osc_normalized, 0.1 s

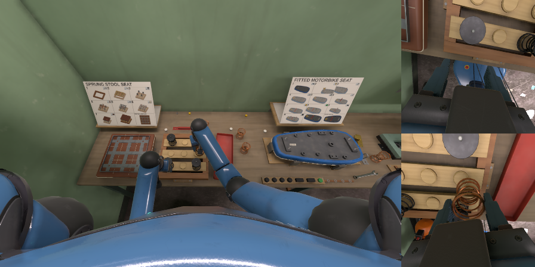R 493 7 159, 0 -1 -100, 25 -97 1, 55. L 353 196 182, 17 0 -99, 0 -100 0, 64. Base. Head 0 58. Camera 99 0 947, 53 0 -85, 0 -100 0

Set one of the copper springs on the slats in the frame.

[0.014, 0.135, 0.003, 0.005, 0.003, 0.000, 0.04, 0.000, 0.000, 0.000, 0.000, 0.000, 0.000, -0.36, 0.000, 0.000, 0.000, 0.000, 0.000]
